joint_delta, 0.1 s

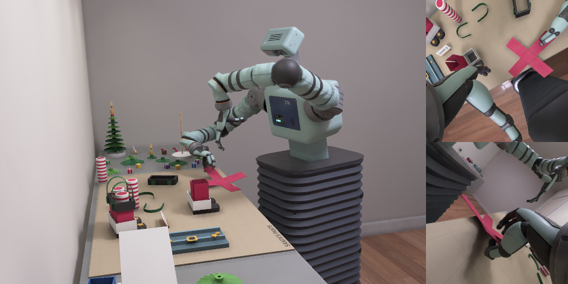R joints 21 56 -24 110 136 -73 -53, 381 -164 45, -3 47 -88, -5 88 47, 16, tips 14 19 91, 14 58 92, 5 37 62. L joints 117 50 -90 106 150 -98 105, 381 47 235, -73 -1 -68, -68 -1 73, 81, tips 12 31 89, 18 -110 90, 4 -111 90. Torso joints 203. Base. Camera 1180 1436 539, -44 -87 -20, -89 46 -3

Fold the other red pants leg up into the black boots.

R502499504501511497499496t500502500i500495500m500500500 Lt500500500i500500501m500500500 B500500500
